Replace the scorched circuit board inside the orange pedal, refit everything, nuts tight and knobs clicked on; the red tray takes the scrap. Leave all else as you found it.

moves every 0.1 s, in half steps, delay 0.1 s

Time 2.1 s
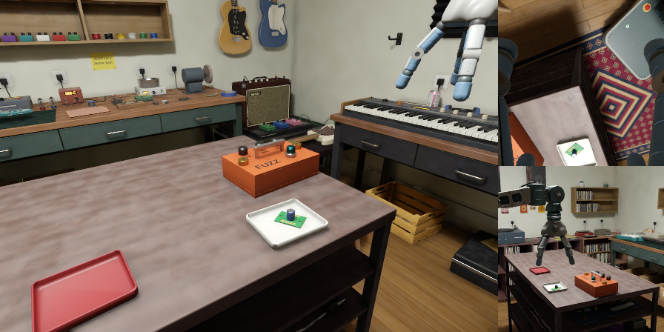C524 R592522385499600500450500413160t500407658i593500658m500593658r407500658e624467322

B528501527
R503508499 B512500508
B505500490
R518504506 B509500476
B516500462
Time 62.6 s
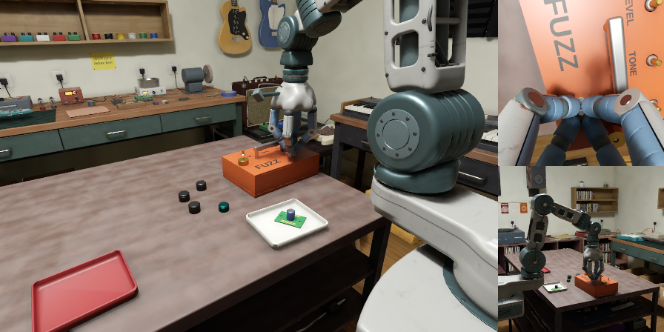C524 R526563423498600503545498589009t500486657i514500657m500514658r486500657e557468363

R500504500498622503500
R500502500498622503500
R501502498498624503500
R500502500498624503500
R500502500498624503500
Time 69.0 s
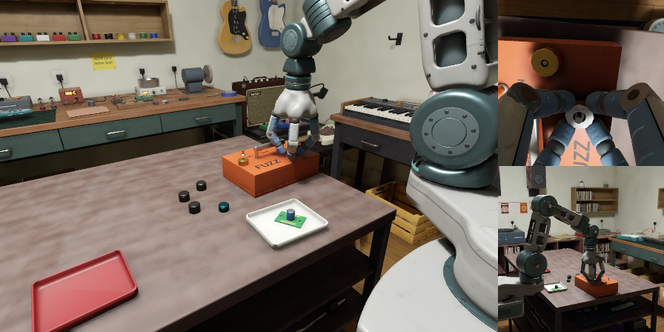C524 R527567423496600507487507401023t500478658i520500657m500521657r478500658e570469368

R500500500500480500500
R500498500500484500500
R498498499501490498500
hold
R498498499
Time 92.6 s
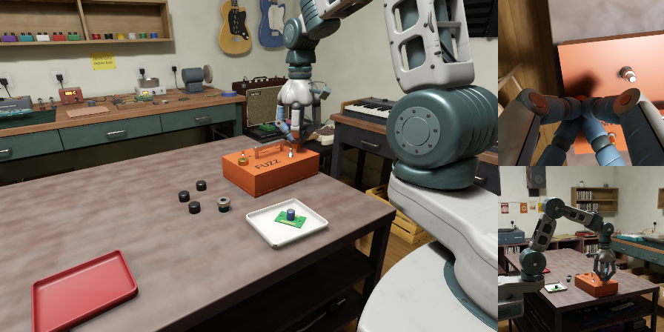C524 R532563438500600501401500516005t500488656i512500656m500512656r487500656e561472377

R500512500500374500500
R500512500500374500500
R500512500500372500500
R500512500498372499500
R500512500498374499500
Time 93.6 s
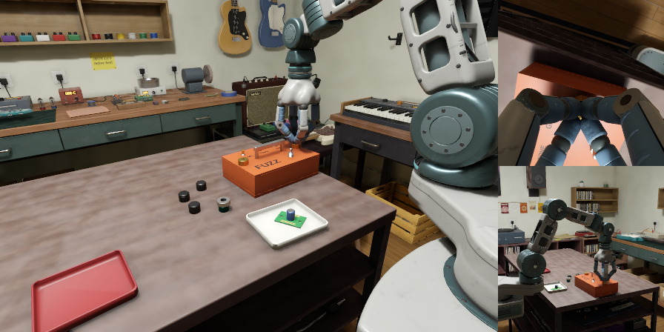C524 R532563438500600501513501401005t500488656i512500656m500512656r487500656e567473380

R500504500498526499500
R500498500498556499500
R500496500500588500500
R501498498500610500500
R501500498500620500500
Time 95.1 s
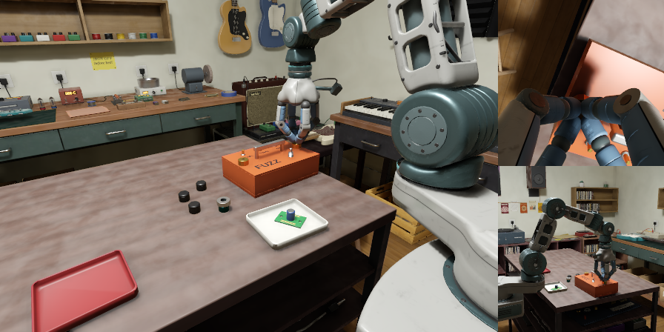C524 R532563438500600500401500488005t500488656i512500656m500512656r487500656e562472378

R500502500500624500500
R500502500500622500500
R500502500500622500500
R500502500500624500500
R500502500500624500500
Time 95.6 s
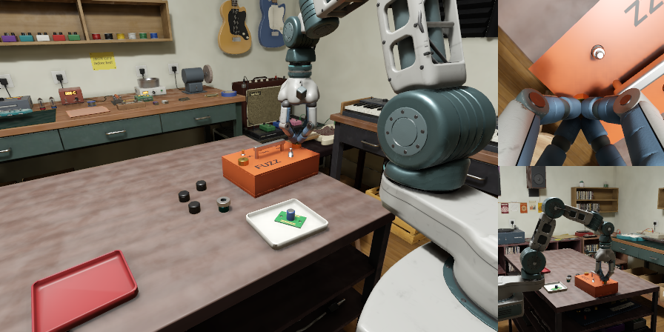C524 R532563438500600500446500584005t500488656i512500656m500512656r487500656e558472376

R500502500500624500500
R500502500500624500500
R500502500500624500500
R498502499500624500500
R498502499500624500500
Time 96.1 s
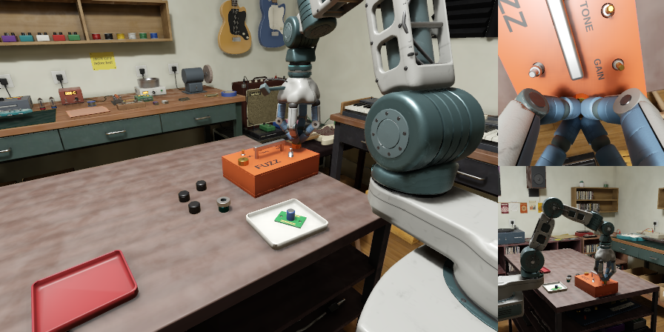C524 R532562438500600500552500585005t500488656i512500656m500512656r487500656e554472374

R500502500500622500500
R500502500500622500500
R500502500500624500500
R500502500500624500500
R501502498501624498500
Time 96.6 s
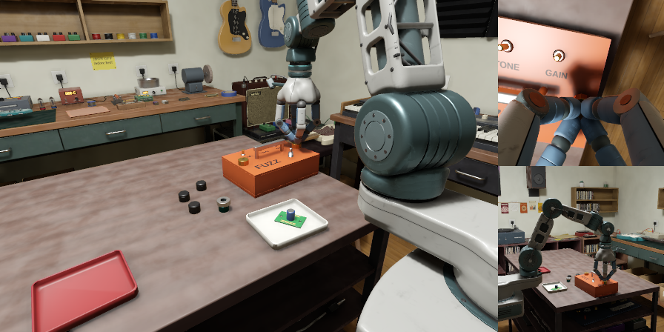C524 R532562438500600500600500490005t500488656i512500656m500512656r487500656e550472373

R501504498501620498500
R500510500500598500500
R500516500500560500500
R500514500500486500500
R500512500500418500500
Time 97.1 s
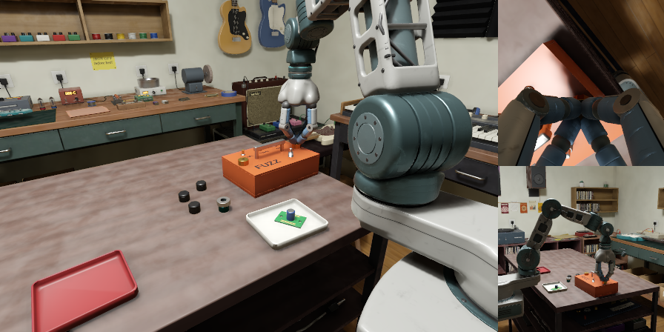C524 R532563438500600500563501423005t500488656i512500656m500512656r487500656e547473372

R500512500500382500500
R500512500500374500500
R500512500498372499500
R500512500498372499500
R500512500498374499500
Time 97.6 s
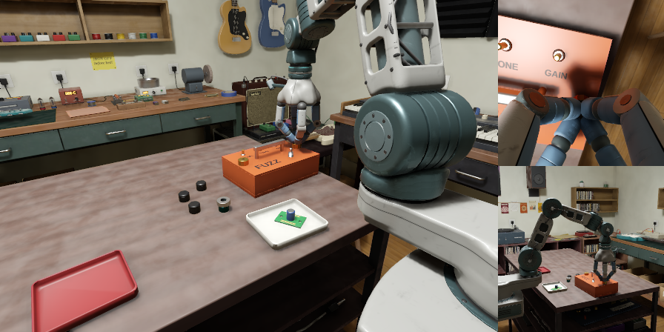C524 R532563438500600501599500514005t500488656i512500656m500512656r487500656e550472373

R500512500500374500500
R500512500500372500500
R500512500498372499500
R500512500498374499500
R500512500498374499500
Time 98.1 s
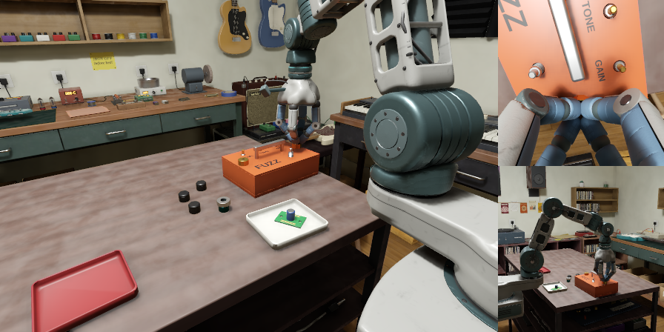C524 R532563438500600501530500595005t500488656i512500656m500512656r487500656e553472374

R500512500500372500500
R500512500500372500500
R500512500498372499500
R500512500498374499500
R500512500500374500500
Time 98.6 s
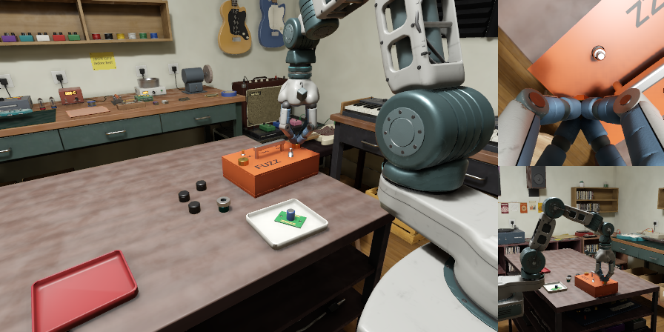C524 R532563438500600500427500569005t500488656i512500656m500512656r487500656e557472376

R501512498500372500500
R501512498500372500500
R500512500500374500500
R500512500500374500500
R500512500500372500500
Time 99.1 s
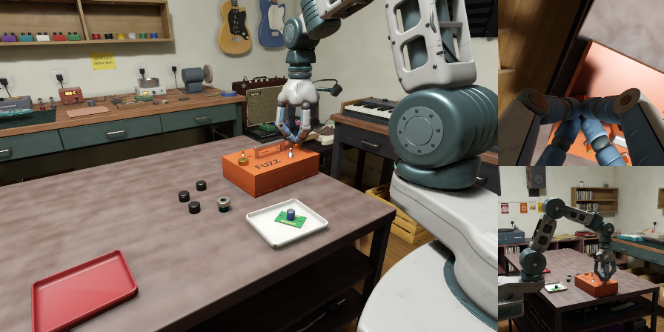C524 R532563438500600500406500465005t500488656i512500656m500512656r487500656e562472378

R500512500500372500500
R500512500500374500500
R500512500500374500500
R500512500500380500500
R502512501500422500500
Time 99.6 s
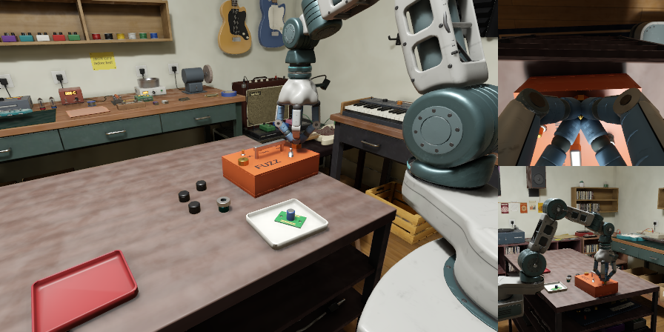C524 R532563438500600500490500400005t500488656i512500656m500512656r487500656e565473379

R500512500500468500500
hold
hold
R500500500498504499500
R500490500498514499500t500497501i503500500m500503500r498500500
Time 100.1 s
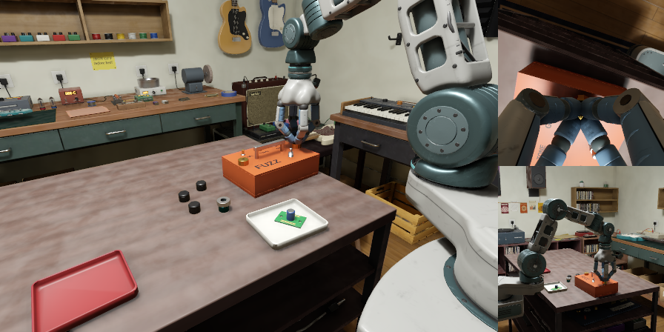C524 R532563438500600500513500401005t500488656i512500656m500512656r487500656e566473379

R500486500500536500500t500491501i509500501m500509501r492500501
R501492498500552500500t500487501i512500501m500513501r488500501
R501512498500538500500i511500502m500511502
R500530500500516500500r493500501
R500530500
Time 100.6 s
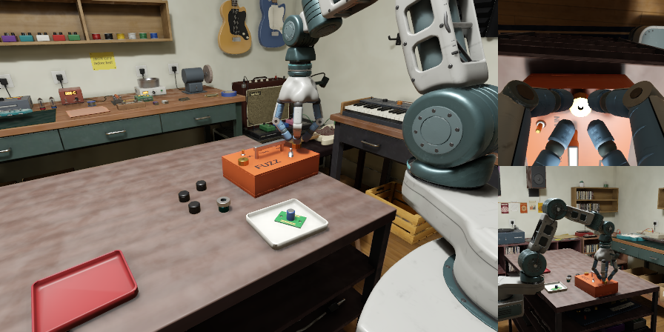C524 R532563438500600500484500401030t500475657i524500657m500524657r476500657e565473379

R500518500i501500500m500501500
R500510500
hold
hold
hold
Rt500504500i495500500m500495500r505500500
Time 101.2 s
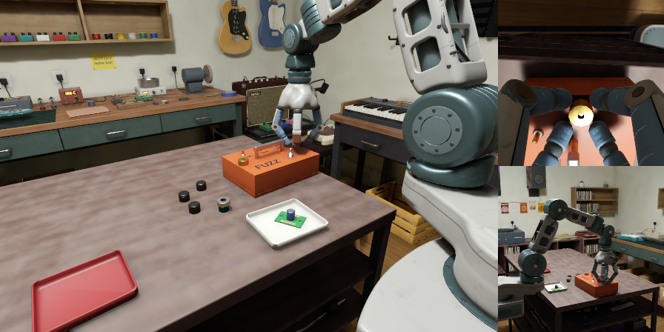C524 R532566438500600500483500401032t500474657i526500658m500526657r474500658e565473380

hold
Rt500504500i495500500m500495500r505500500
Rt500505500i495500500m500495500r505500500
Ri499500500m500495500r505500500
Rt500501499i496500498m500496498r504500498
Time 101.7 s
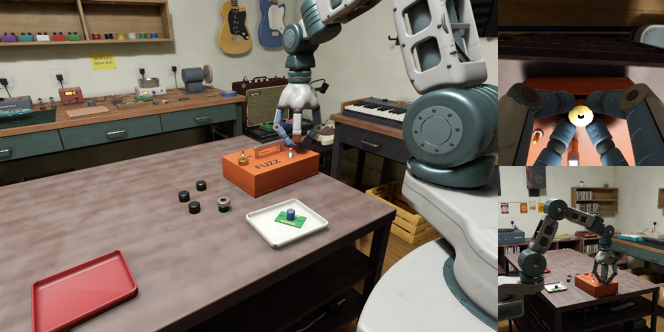C524 R532566438500600500483500401022t500479658i521500658m500521658r479500658e565473380

Rt500504497i491500495m500492495r508500495
Rt500507496i487500493m500488493r512500493
Rr512500494
Ri488500495
Rm500489495
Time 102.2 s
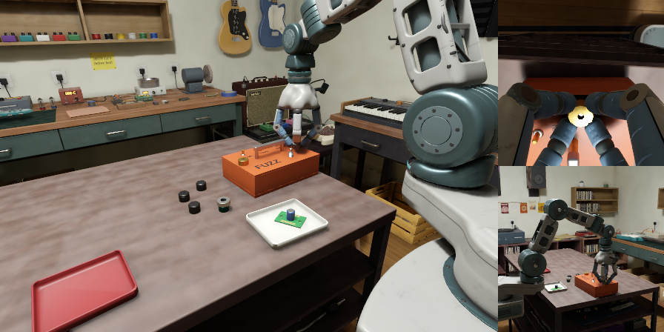C524 R532566438500600500483500401020t500480657i520500657m500519657r480500657e565473380

hold
hold
R500500500500490500500
R500500500500474500500
R502498501500464500500
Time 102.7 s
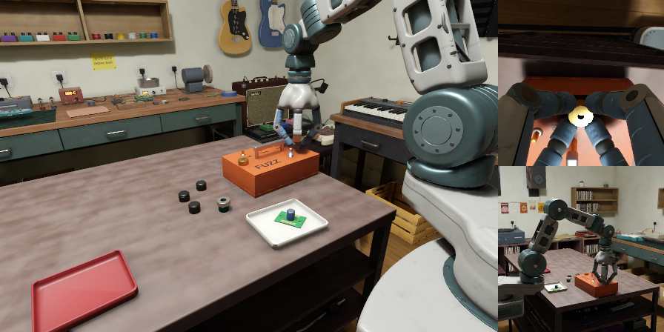C524 R532566438500600500488500401020t500480657i520500657m500519657r480500657e565473380

R502500501500460500500
R500500500500460500500
R500500500500460500500
R501498498500470500500
R499496497500484500500
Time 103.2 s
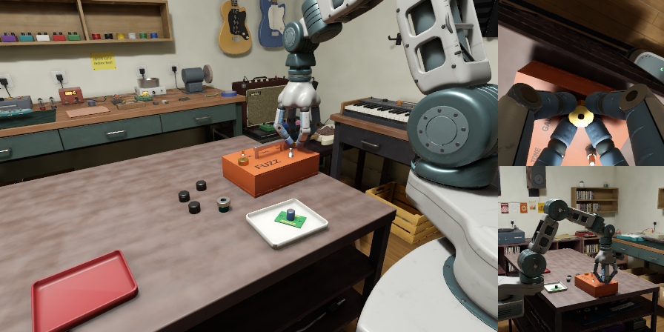C524 R532565438500600500523500403020t500480657i520500657m500520657r481500657e566474380

R498496499
hold
hold
hold
R503474495500508500500
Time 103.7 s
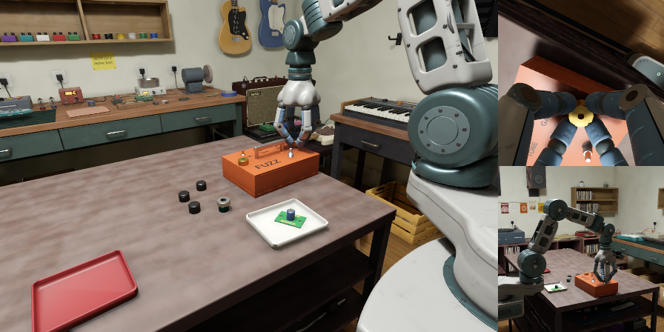C524 R532564438500600500527500404020t500480657i520500657m500520657r480500657e566473380

R507450483500522500500
R518452455500556500500
R526472429500586500500
R528488417500602500500e538476427
R529498415498608499500
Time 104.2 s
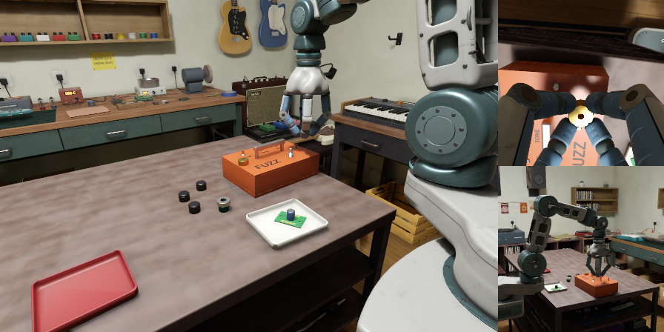C524 R535555430499600500490500400020t500480657i520500657m500520657r480500657e571469370

R531506416498610499500
R529512420498608499500
R527522423498608499500
R526538432498608499500
R520564447497606501500
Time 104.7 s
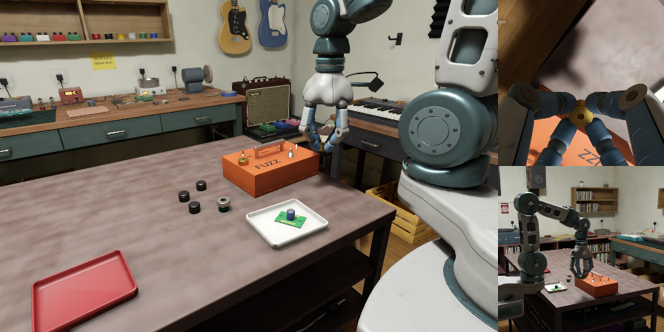C524 R543557408500600501412500452020t500480657i520500657m500520657r480500657e579466351

R513584459497600501500
R507584476498580499500
R503574490498556499500e479498536
R501562498500540500500e497498552
R503550499500530500500e505500550
